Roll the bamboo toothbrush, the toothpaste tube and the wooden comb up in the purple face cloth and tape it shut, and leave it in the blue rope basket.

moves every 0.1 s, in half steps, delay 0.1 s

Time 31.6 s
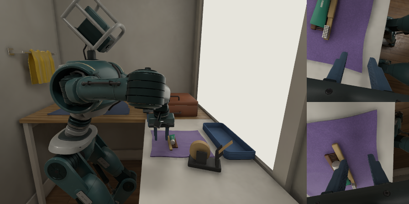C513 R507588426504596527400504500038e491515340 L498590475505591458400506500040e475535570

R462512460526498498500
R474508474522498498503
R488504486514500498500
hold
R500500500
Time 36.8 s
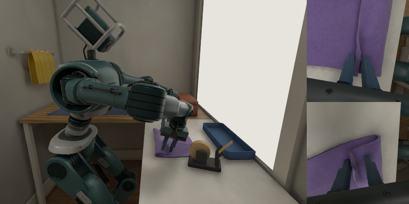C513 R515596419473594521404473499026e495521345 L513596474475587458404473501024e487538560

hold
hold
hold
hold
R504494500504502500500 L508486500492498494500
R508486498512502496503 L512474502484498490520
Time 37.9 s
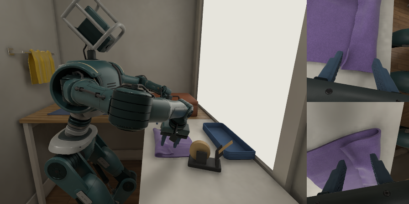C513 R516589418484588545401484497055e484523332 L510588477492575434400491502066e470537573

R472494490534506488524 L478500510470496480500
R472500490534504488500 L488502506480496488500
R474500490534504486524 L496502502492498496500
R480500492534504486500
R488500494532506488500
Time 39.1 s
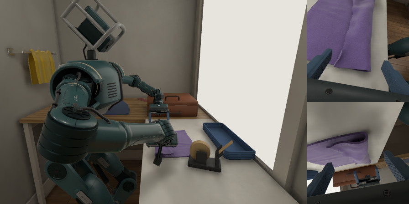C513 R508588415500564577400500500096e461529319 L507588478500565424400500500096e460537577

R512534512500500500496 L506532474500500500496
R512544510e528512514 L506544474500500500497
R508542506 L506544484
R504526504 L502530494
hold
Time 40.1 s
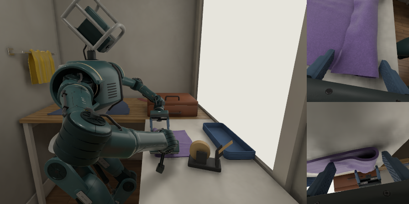C513 R511597417500564577400500500086e466532322 L508597473500565424400500500084e465542574

R500500500500500500497 L500500500500500500497
hold
R500500500500500500497 L500500500500500500497
hold
R500500500500500500497 L500500500500500500497
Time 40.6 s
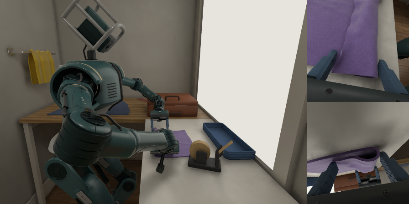C513 R511597417500564577400500500080e466532322 L508597473500564424400500500078e465542574

hold
R500500500500500500497 L500500500500500500497
hold
R500500500500500502497 L500500500500500500497
hold
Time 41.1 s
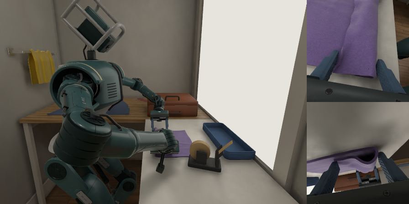C513 R511597417500564577400500500071e466532322 L508597473500565424400500500069e465542574

R500500500500500500497 L500500500500500500497
Le504492500
R500500500500500500497 L500500500500500500497
hold
R500500500500500500497 L500500500500500500497
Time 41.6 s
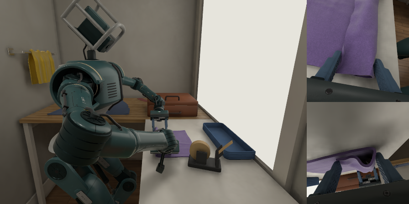C513 R511597417500564577400500500065e466532322 L508597473500564424400500500063e465541574

hold
R500500500500500500497 L500500500500500500497
hold
R500500500500500500497 L500500500500500500497
hold
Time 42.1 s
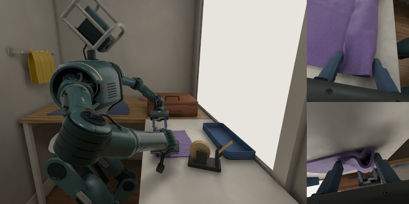C513 R511597417500564577400500500056e466532322 L508597473500564424400500500054e465541574

R500500500500500500497 L500500500500500500497
hold
R500500500500500500497 L500500500500500500497
hold
R500500500500500500497 L500500500500500500497
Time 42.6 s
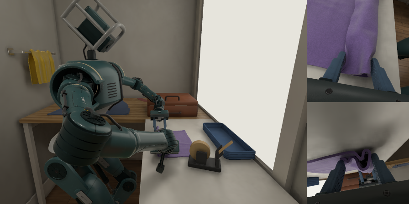C513 R511597417500564577400500500050e466532322 L508597473500564424400500500048e465541574

hold
R500500500500500500497 L500500500500500500497
hold
R500500500500500500497 L500500500500500500497
hold
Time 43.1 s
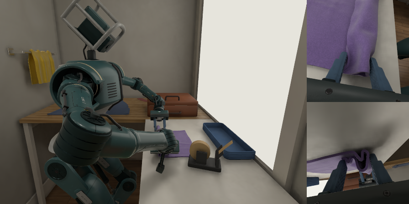C513 R511597417500564577400500500041e466532322 L508597473500564424400500500039e465541574

R500500500500500500497 L500500500500500500497
hold
R500500500500500500497 L500500500500500500497
hold
R500502500500500500497 L500500500500500500497
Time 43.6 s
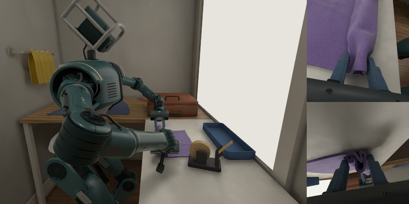C513 R511597417500564577400500500036e466532322 L508597473500564424400500500033e465541574

hold
R500500500500500500497 L500500500500500500497
hold
R500500500500500500497 L500500500500500500497
hold
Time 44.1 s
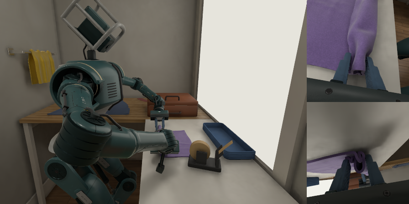C513 R511597417500564577400500500027e466532322 L508597473500564424400500500024e465541574

R500500500500500500497 L500500500500500500497
hold
R500500500500500500497 L500500500500500500497
hold
R500500500500500500497 L500500500500500500497
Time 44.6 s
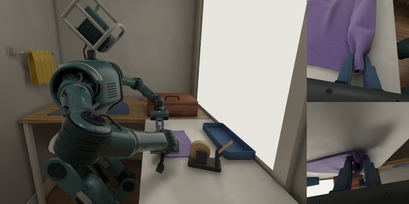C513 R511597417500564577400500500021e466532322 L508597473500564423400500500019e465541574

hold
R500500500500500500497 L500500500500500500497
hold
R500500498500500500497 L500500500500500500497
hold
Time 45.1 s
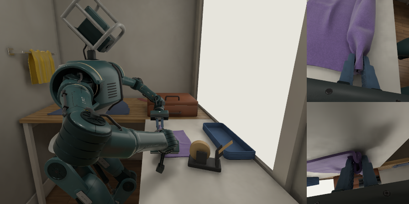C513 R511597417500564577400500500014e466532322 L508597473500564423400500500013e465541574

R500500500498500500497
hold
hold
hold
R480488500 L480488502
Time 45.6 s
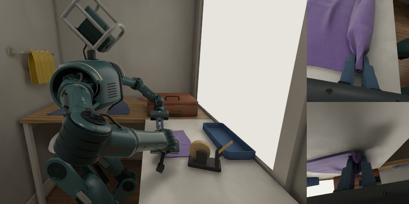C513 R511597417500565576400500500013e467532322 L508597473500564423400500500013e465541574

R458478500 L458476500
R444482498 L446482500
R448494498500504506500 L450494500500496506500
R476500500500524532500 L474502500498476532500
R504502502500548558500 L504500500498452558500
